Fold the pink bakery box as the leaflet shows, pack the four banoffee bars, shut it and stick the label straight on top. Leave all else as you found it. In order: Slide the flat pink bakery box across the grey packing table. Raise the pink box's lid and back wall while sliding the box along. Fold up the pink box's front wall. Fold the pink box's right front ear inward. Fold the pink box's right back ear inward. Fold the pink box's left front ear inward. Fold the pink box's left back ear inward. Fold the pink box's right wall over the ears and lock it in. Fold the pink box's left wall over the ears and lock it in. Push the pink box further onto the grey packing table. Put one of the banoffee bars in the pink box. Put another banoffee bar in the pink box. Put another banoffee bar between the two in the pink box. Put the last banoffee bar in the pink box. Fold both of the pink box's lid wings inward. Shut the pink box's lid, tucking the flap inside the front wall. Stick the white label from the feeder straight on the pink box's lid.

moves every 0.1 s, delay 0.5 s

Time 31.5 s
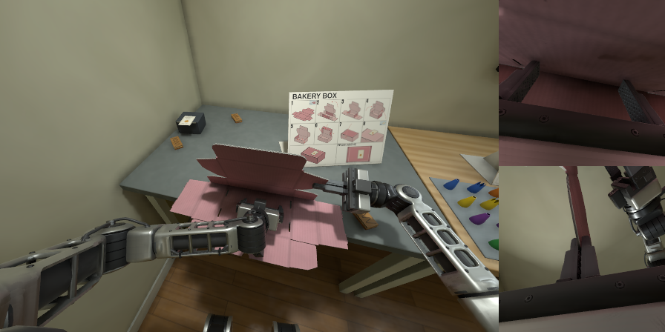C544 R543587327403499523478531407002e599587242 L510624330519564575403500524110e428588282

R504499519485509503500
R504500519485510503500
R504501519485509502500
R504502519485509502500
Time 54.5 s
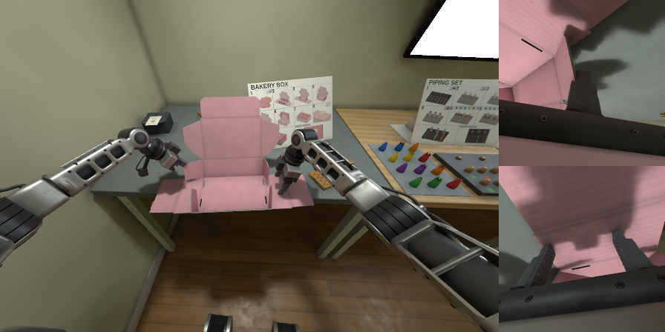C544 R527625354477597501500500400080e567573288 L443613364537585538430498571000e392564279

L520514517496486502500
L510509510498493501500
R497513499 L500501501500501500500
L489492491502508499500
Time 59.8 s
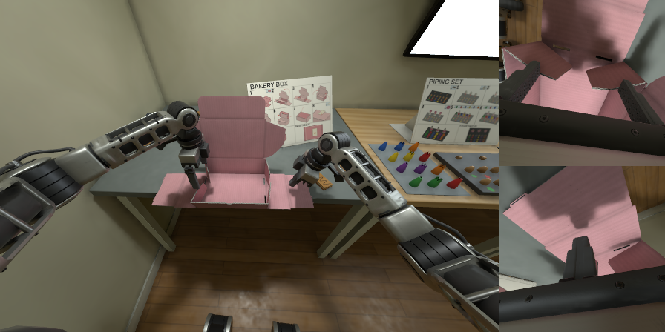C544 R540616345465592519459503409000e585583270 L458606348501600499501501600109e408557297

R518505486487520520500
R518505486486520520500
R517507487487519520500 L498510499
R511518491490516516500
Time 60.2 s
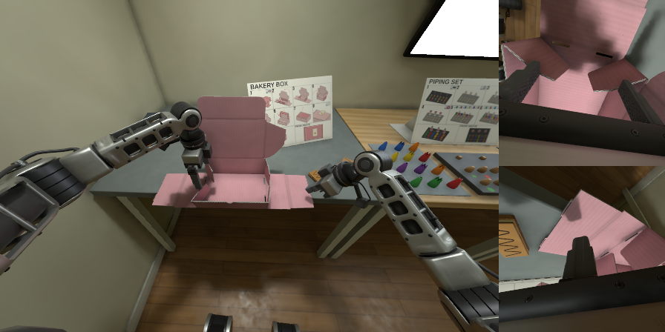C544 R552615337455584531428487432000e593588253 L458606348501600500501500600109e408557297

R503530496493511511500
R493534501496506506500
R485533505
R479529506
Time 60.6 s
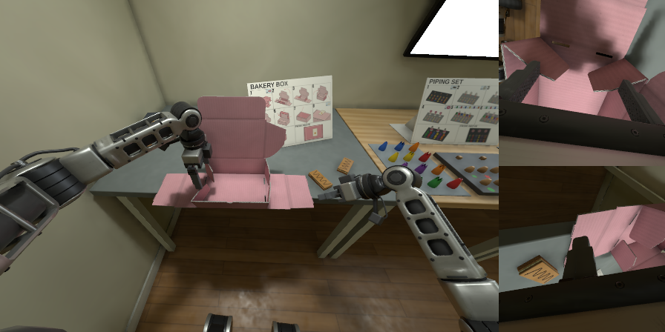C544 R560617331440574531421453461000e594591243 L458606348501600500501500600109e408557297

R478522506
R485512503
R494504501
hold
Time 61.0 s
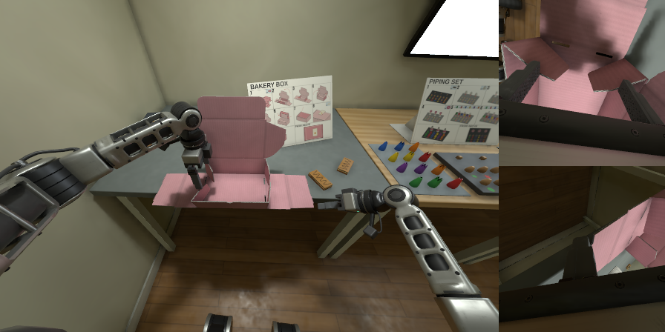C544 R557632331436569533423441474000e589594240 L458606348501600500501500600109e408557297

hold
hold
hold
hold
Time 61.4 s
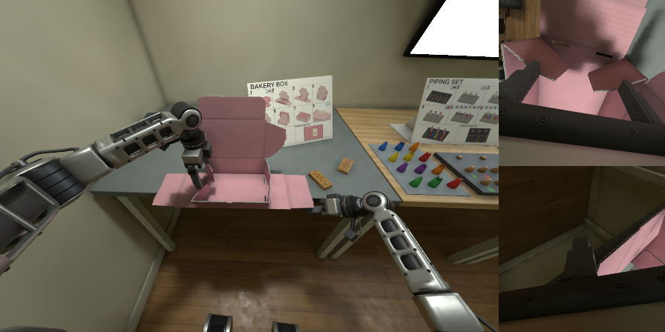C544 R551636331436569533423442474000e585596241 L458606348501600500501500600109e408557297

R500500501
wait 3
R495483500
R490465500
R487458501499501500500
R485460502
R482462503498500499500
R479464504498500499520
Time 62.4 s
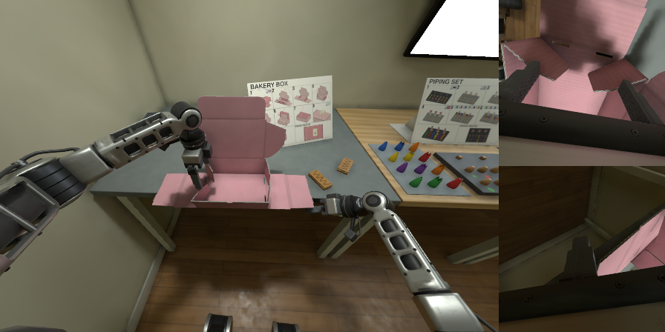C544 R551633331436569533423442474000e586596241 L458606348501600500501500600109e408557297

R476466507498501498500
R475470512497501497526
R481479524497501497500
R488489536496502497526
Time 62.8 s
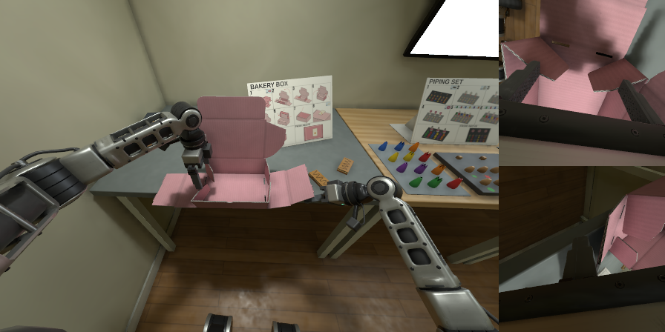C544 R543613332437571532422442476000e587595245 L458606348501600500501500600109e408557297

R491495541496502496500
R490496540496501496515 L498510498500500501489
R481496531496502495500 L498511499501501501500
R472497521496502495500 L498512501502502501480
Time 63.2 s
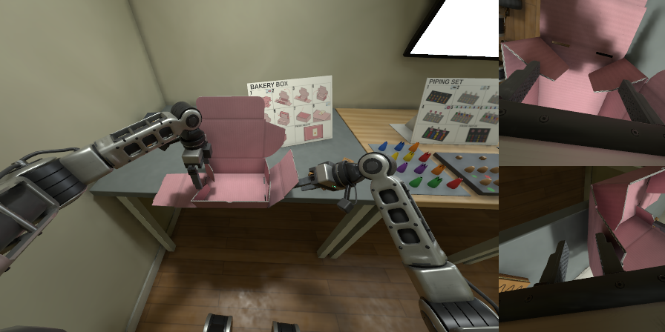C544 R535602340441575530419445479052e584592257 L458606349501600500500500600109e408557297

R465501511498502495500 L498512500
R463506504 L498511499501501500488
R469510500500501499500 L498512499501501500500
R475511497500500500497 L499511499
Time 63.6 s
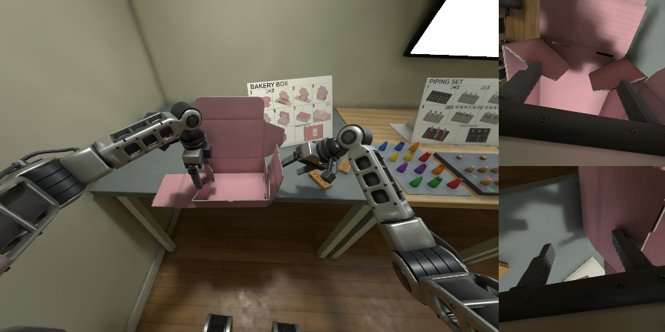C544 R528600354447580527415449485079e577584274 L458607349500600500501500600085e408557297

R479512497500500500500
R482514497500500499497 L498511498500500501500
R486518498500501497500
R492521499499502494491
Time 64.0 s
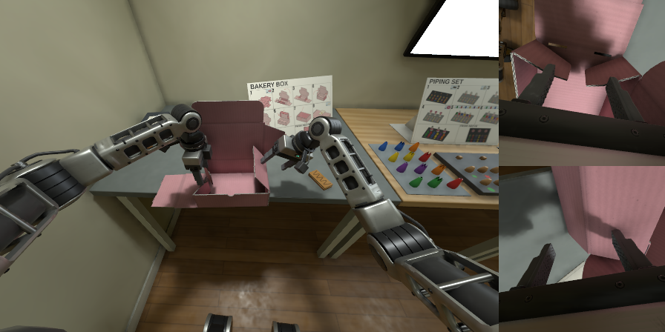C544 R516602356450583526413452487078e568582279 L458607349500600502502498600071e408558296

R498521499499503489500
R503519500499504485486
R505516501500505483500
R505515500500506482490
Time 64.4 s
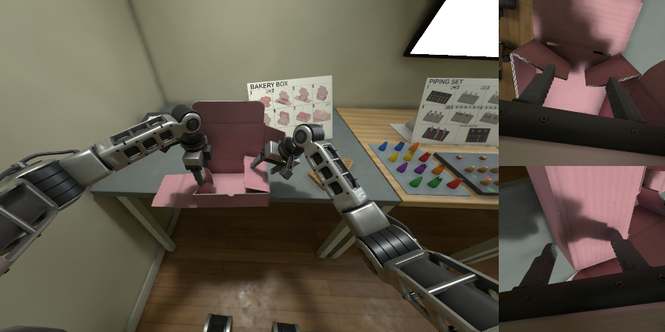C544 R508608355452584527412454487074e563584278 L458607349500600503502497600071e408558296

R508513500499506481481
R510511501500506482476
R508508502507505486500
R506507503513503491490
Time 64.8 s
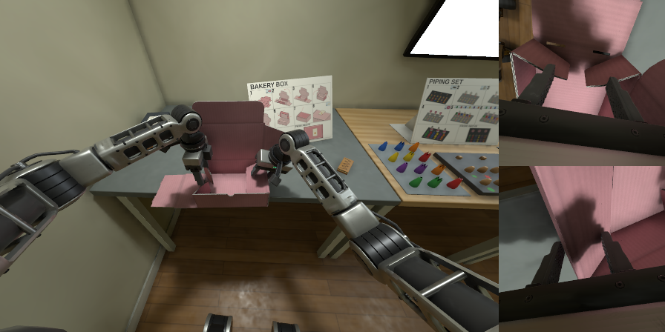C544 R509615355471591529404472493051e560583279 L458608349500600503502497600071e408558296

R508506503510502495490
R509506503503502497490
R509506503500502497490
R508506503500502496490
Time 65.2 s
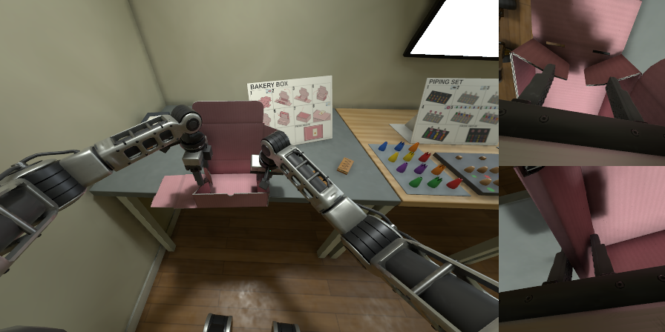C544 R511618355496594534400496500024e557582281 L458608350500600503502497600071e408558297

R508506503500502496490
R507507503500502496497
R506508503
R504510503
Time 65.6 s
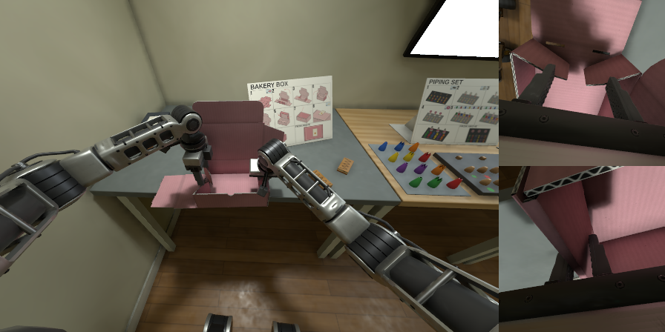C544 R512617355497590542400496500019e560584279 L458608350500600503502497600071e408558297

R504513502
R504516502499501497500
R504518502
R504518501
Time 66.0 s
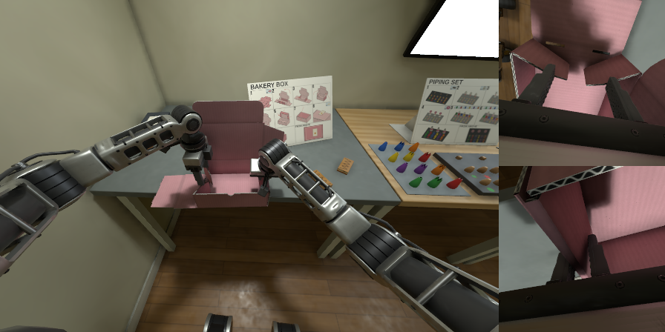C544 R512617355497590543400497501019e559584279 L458608350500600503502497600071e408558297

R504515501
R504511501499501498491 L497506498499500500489
R505508501499501498491 L489488498498500501500
R506507500499501498492 L483470500498500501500
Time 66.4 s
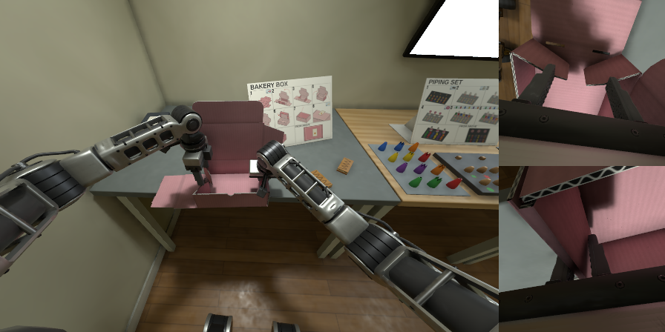C544 R512619356499590543400498501018e559584279 L458608350500600503502497600071e408558297

R505507500499501498494 L488474500
L496490500
hold
hold
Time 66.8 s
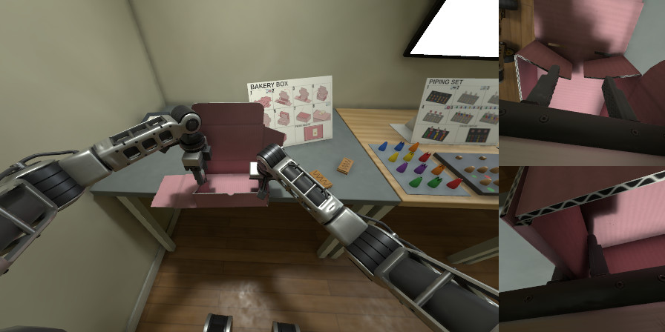C544 R513621355499590543400499501011e559585278 L456606348500600501502499600060e407557296

R503504500499501500504
hold
hold
hold
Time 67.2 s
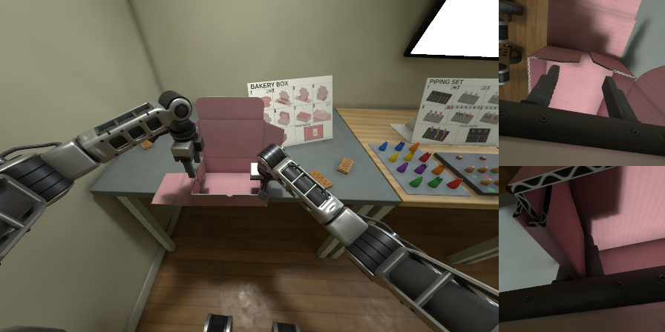C544 R513622355500590543400500501009e559584278 L453599348499600500502500600060e405554296

hold
hold
L500500500
hold
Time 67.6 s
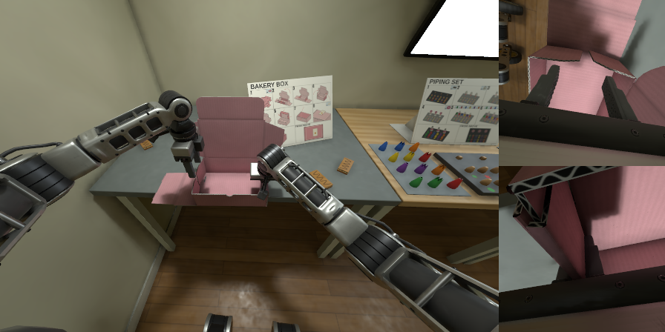C544 R513622355500590543400500502009e559585278 L453599348499600500502500600060e405554296

L500500500
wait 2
R503506500 L487500494501489494460
R503509500 L473499489503478489460
R503511500 L466499487504473487460
R503513500 L468500488504473487479
R503515500 L468500489504474487500e462490457
R503517500 L467501489503474486500e465484456
L467506489501475484500
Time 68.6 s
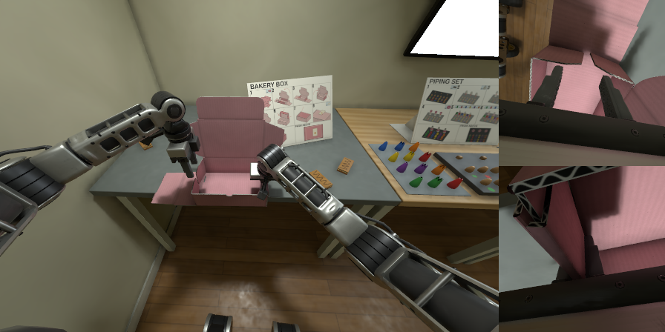C544 R513622356500590543400500501009e559585278 L446598345509599505481497598012e397555290

R503517500499500500510 L469512490498476483500
L470518491495478481500
L472522491493480479500
L472523492492481479500
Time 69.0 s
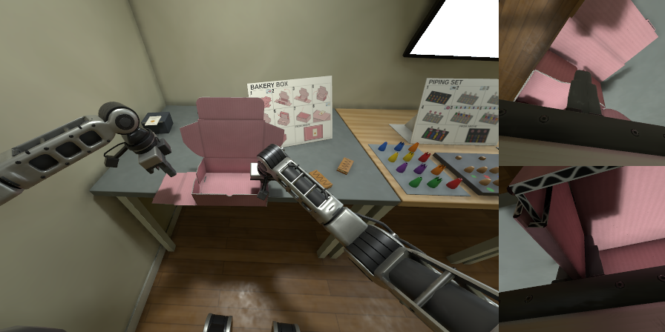C544 R513622356500590543400500501009e559585278 L431598340525595517443500582000e381551272

L471524492492481479500
L471524492493480479500
R503512501 L473525493493481480500
R503513501501501499497 L484532498495486485500
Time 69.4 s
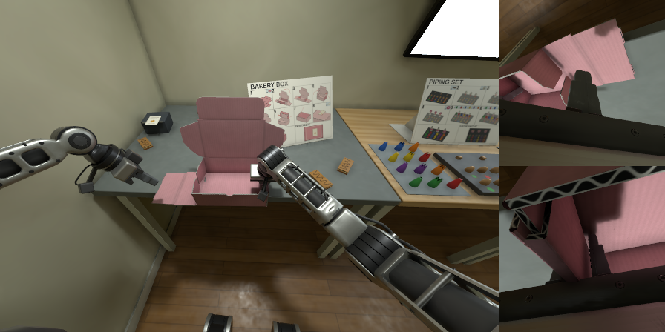C544 R513623355500591542400500501019e559585278 L420605335543588522425522562000e373544257

R502514501 L496539502497492491500
L508538504
L516532505
L522526505
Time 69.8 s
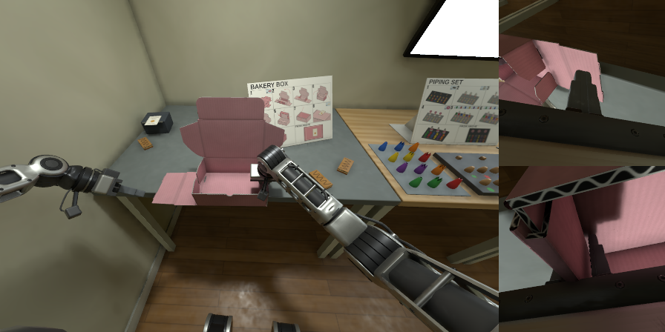C544 R513623355500591542400499501019e559585278 L407615332561574528422551536000e372542252

R503514502 L522521505
L514512504
L505505502
hold
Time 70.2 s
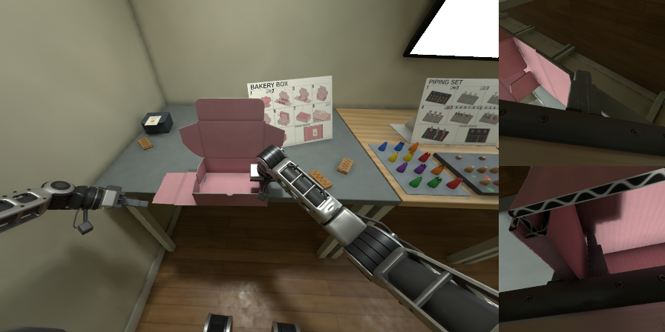C544 R513623355500591541400500501016e558585278 L409630333565569531424558529000e375554254

hold
R503510501
R503506501
R503502502
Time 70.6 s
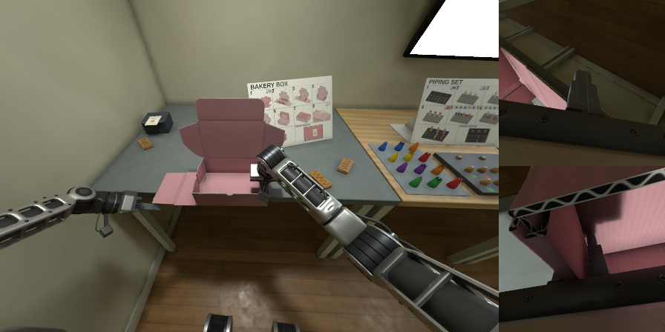C544 R513623355500591541400500501016e558585278 L416636334565569531424558529000e378559256

R502498502502500500484 L500497501
R502498502 L504483503
L509467505e492479500
L512459505499500500500e491474500
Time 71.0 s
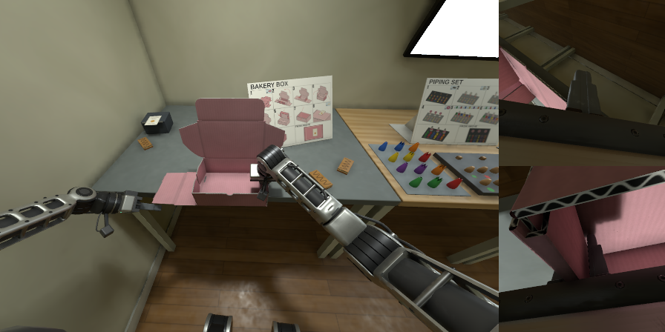C544 R513623355501591541400500501016e559585278 L416636333565570531424558529000e378559256

L514459504
L518462504499499500500
L521463504498499501520
L524466506498499502500
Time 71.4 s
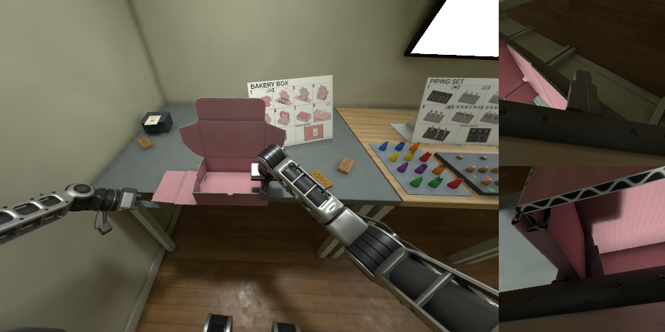C544 R514623355501591542400500502009e559585277 L418626334565570531424558529000e376554255

L524470511498499503536
L520479523497499503500
L514488535496499503525
L511494540496498504500
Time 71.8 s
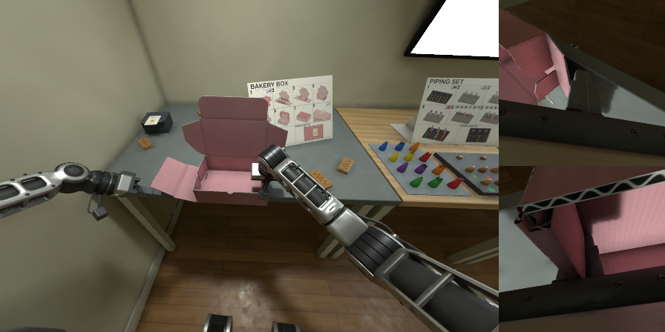C544 R514623355502591542400500504009e559585277 L426610336563572530422557526018e373545255

L513496539496498504516
L521497531496498505500
L529497520496498506500
L535501509498498505500e516502522
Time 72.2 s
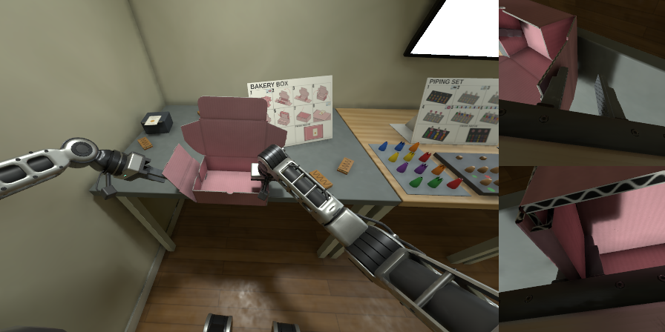C544 R514622355501591542400500502009e559585277 L432602345560575528420555523064e376549263

L537507502
L531510498500500501500
L524511497500500500496
L521512496500500500500
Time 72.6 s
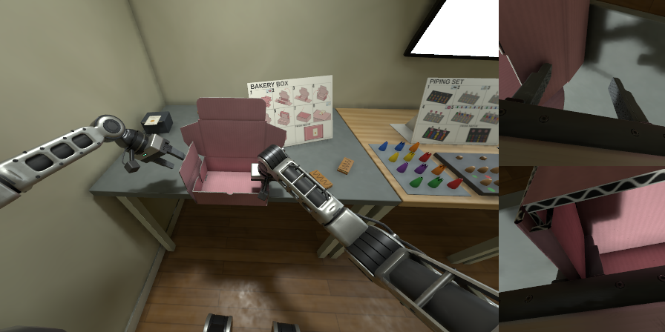C544 R514623355501591542400500502009e559585277 L443600359552582524415549517080e386554277

L519513495
L513517496500499503500
L506521498500498506490
L502521499500497511500
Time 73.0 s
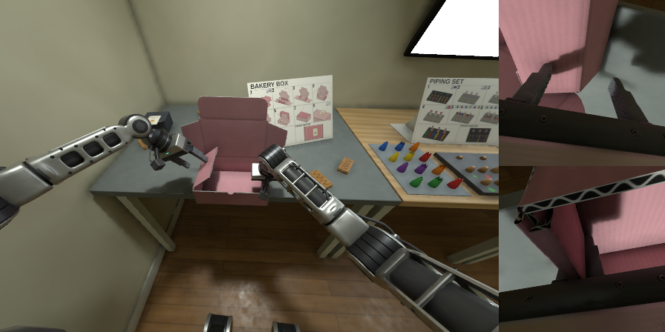C544 R514622355501591542400500502009e559585277 L455604358550583524414548516075e391556282

L498519500500496515486
L496515500500495517500
L496514499500495518490
L492514499500494519490
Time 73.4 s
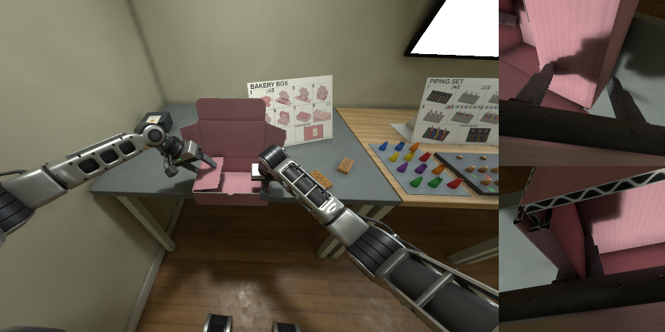C544 R514622355501591542400500501009e559585277 L460611357545586525411542514065e394559284

L491513500501494518476
L491508502508495513500
L495506502513498508490
L494504501510499504490e494500495
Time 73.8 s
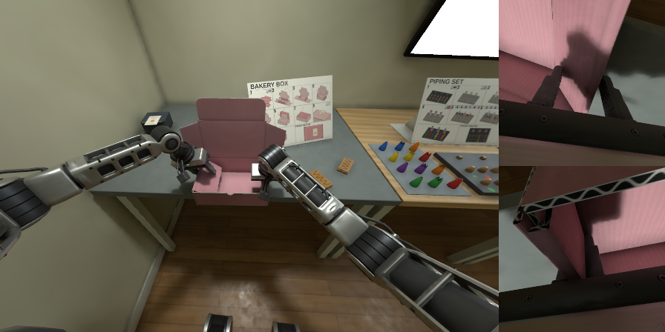C544 R514623355501591541400500502009e559585278 L458616357523593528403521508042e398559288

L492503501504499503490
hold
L494504501500500503500
hold
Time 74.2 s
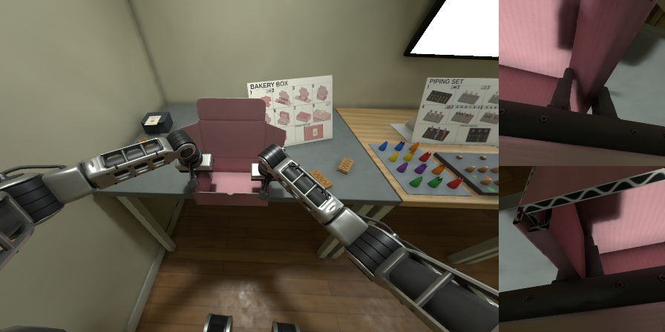C544 R514623355501591541400500502009e559585278 L456618358503592539400503502024e400560289

L495504501500500503504
L496506501
L498508501
L498510501
L498513500
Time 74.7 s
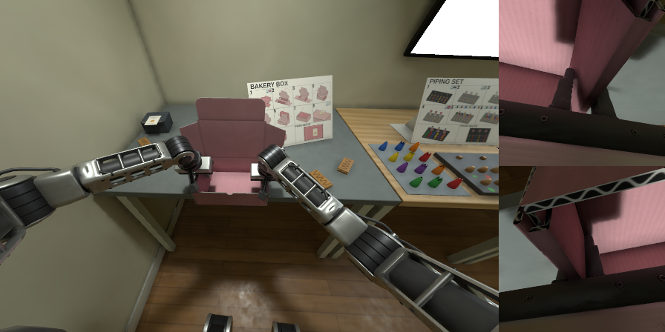C544 R514623355501591542400500502009e559585278 L455618358503591542400503502023e398559288

L498516500
L497519500
L497520500499499502500
L497520500498499502490
L496519500
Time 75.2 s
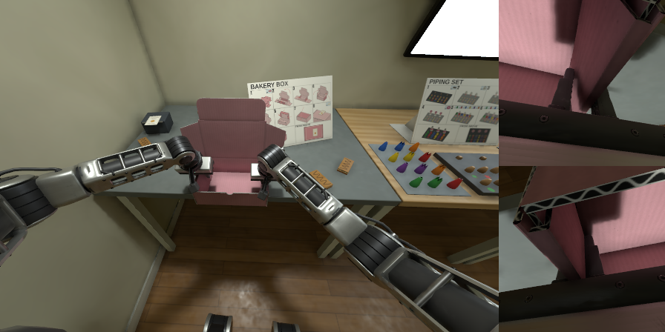C544 R514623355501591541400500503009e559585278 L455618358503590543400502503023e399560289

L494519500
hold
hold
hold
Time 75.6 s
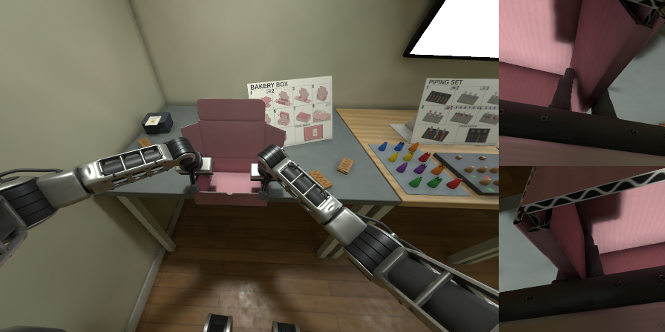C544 R514623355501591541400500503009e558585279 L455618359503590544400502502023e399560289

L495510500498499503490
L495502500
L495499500
L496498500499500502490
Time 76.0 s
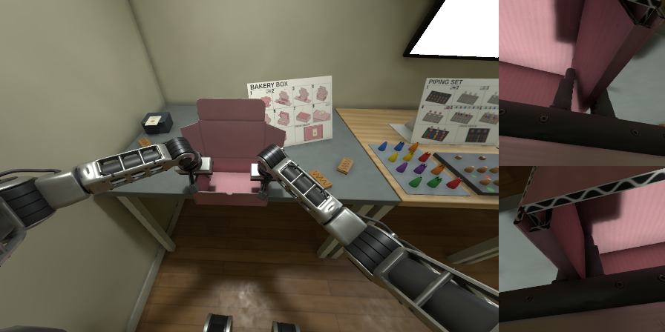C544 R514623355501591541400500503009e558585278 L455618359503590544400502502021e398560289

L497499500499500502491
L498500500499500502493
hold
L499500501500500501506
L501502500
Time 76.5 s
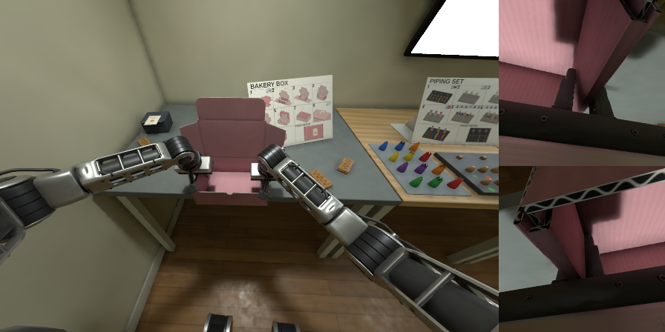C544 R514622355500591542400500502009e559585277 L454617358502590543400502501015e398559288

R500500499500500500500 L503504500
L503506500
L501507500
L500507500
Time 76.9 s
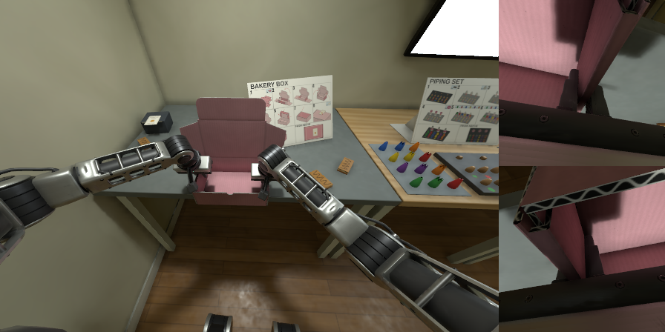C544 R514622355501591542400500502009e559585277 L454617358502591542400501502011e398559288

L500509499500500501497
L500510499500500501496
L499510499499500501509
L499511499499500500490
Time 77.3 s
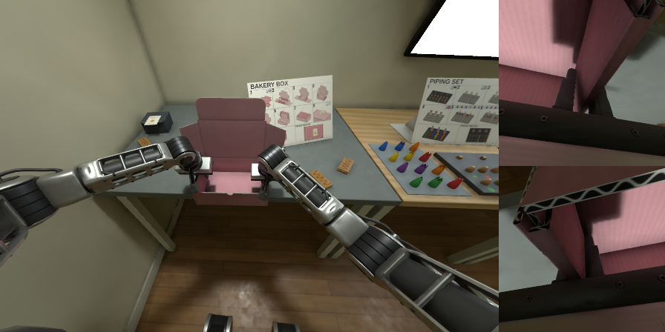C544 R514622355501591542400500502009e559585277 L455619358501591542400501502018e399560288

hold
L499507499
L498507499
R498500501
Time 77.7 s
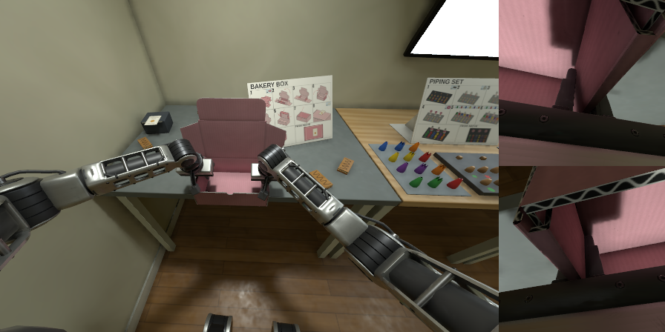C544 R514623355501591541400500502009e559585278 L455620358501590543400501502018e400561289

L498507499499499501497
hold
hold
L498509499
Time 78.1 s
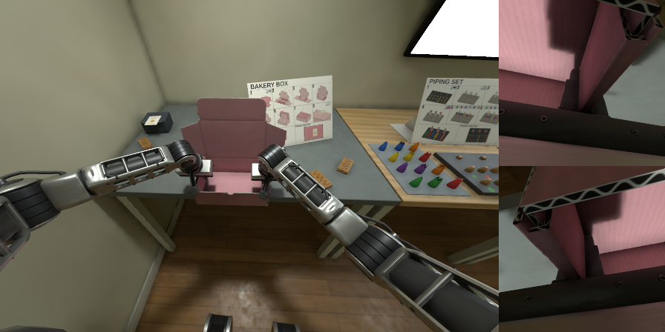C544 R514623355501591541400500502009e559585278 L454621358501590543400500502009e399561288

L498511499
L498514499
L498516499
L498518499499500500504
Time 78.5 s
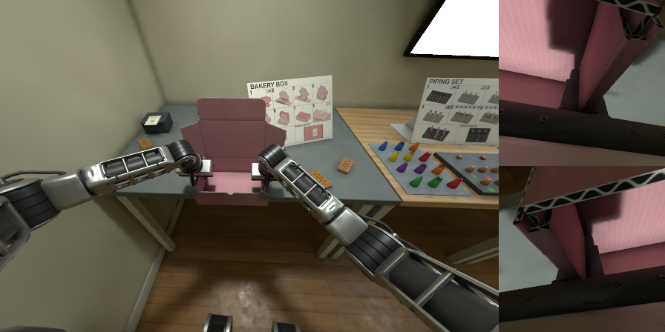C544 R514622355501591541400500502009e559585278 L454621359501590543400500502009e399561289

L498519499
hold
L498517499499499500510
hold
hold
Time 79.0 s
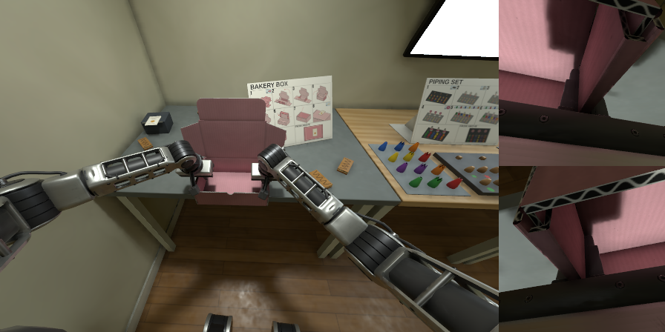C544 R514622356501591541400500502009e559584278 L454622359502590543400500503010e399561289

hold
hold
L498511501501499501491
hold
